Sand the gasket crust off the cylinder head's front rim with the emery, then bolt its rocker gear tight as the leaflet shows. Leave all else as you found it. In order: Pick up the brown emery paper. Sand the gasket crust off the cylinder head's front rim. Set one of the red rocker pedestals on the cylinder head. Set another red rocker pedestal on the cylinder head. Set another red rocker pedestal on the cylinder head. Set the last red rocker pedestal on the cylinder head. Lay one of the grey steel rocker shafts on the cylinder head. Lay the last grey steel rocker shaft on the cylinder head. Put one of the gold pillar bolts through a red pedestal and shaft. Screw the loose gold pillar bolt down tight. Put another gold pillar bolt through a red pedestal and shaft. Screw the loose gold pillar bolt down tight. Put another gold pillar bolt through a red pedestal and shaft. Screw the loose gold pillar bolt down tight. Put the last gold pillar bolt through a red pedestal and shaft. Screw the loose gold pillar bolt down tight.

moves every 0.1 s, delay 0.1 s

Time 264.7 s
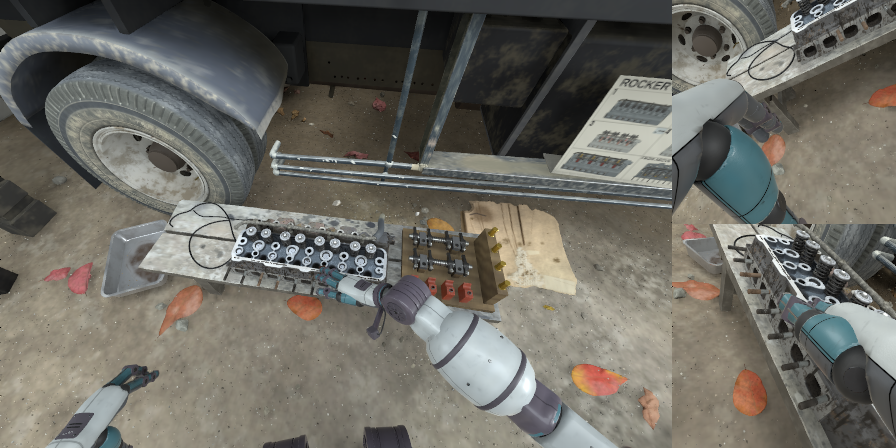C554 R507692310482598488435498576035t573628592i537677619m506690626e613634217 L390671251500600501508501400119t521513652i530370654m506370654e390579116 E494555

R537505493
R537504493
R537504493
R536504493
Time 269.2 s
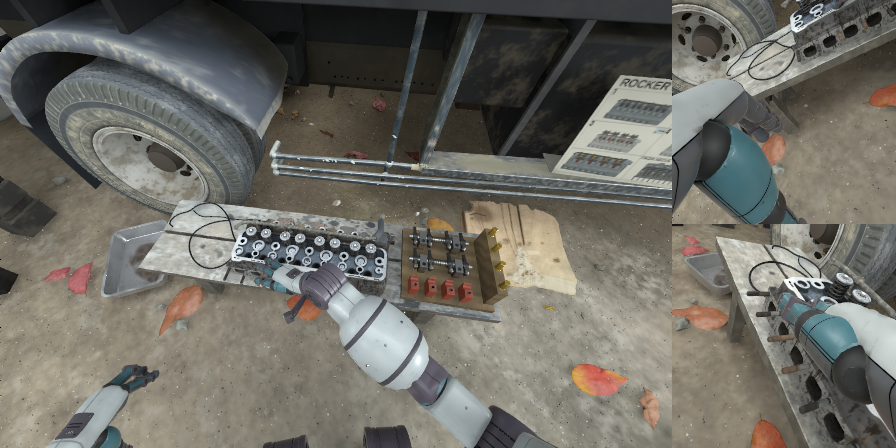C554 R458692320482598488436498577035t573628592i537677619m506689626e571648232 L390671251500600501508501400119t521513652i530370654m506370654e390579117 E494555

R464504504
R464504505
R465504505
R467504505m499494507
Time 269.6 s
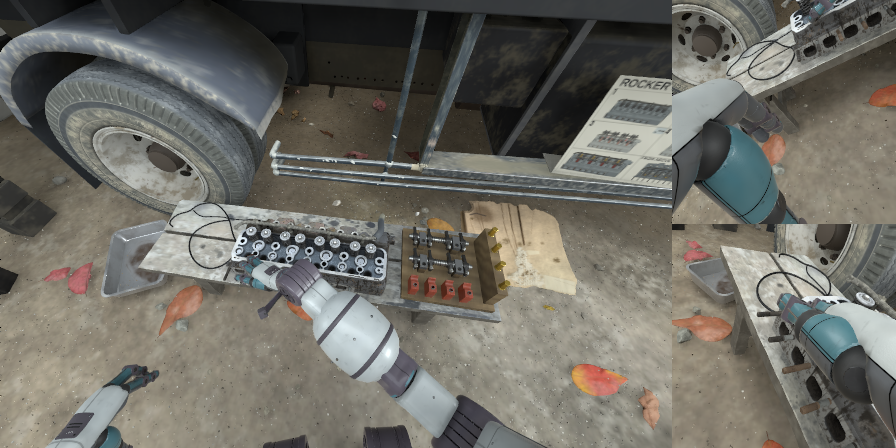C554 R444692322482598488436498577035t573628592i537677619m507690626e558649236 L390671251500600501508501400119t521513652i530370654m506370654e390579117 E494555

R472504503
R478504502
hold
R502504499
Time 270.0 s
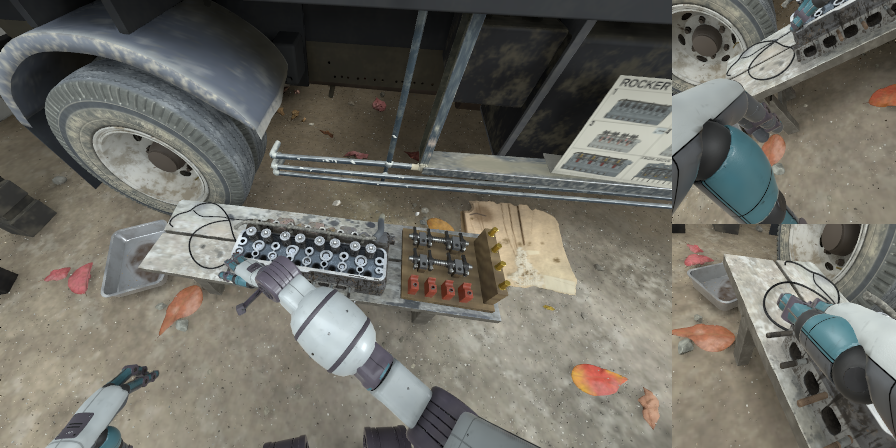C554 R432692324482598488436498577035t573628592i537677619m506690626e548648240 L390671251500600501508501400119t521513652i530370654m506370654e390579116 E494555

R516504496
R526504495
R532504494m498494506
R535504494
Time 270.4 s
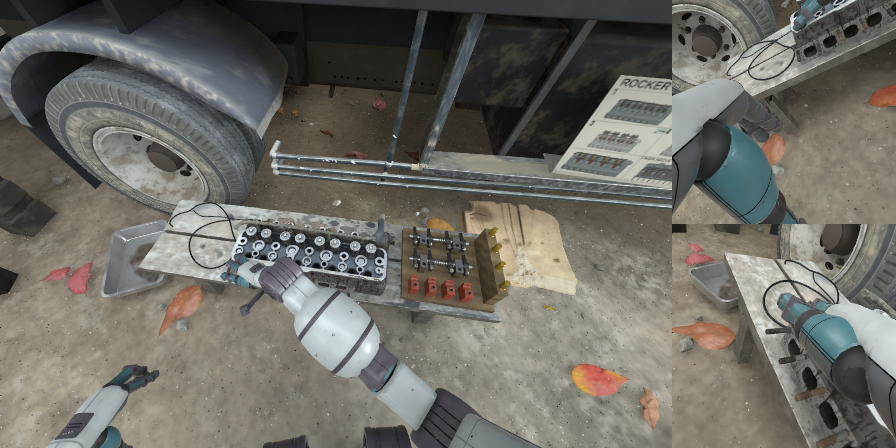C554 R437692323483598488436498577035t573628592i537677619m508690626e552649238 L390671251500600501508501400119t521513652i530370654m506370654e390579116 E494555

R536504493m497494506
R536504494
R536504494
R537504493m497495506
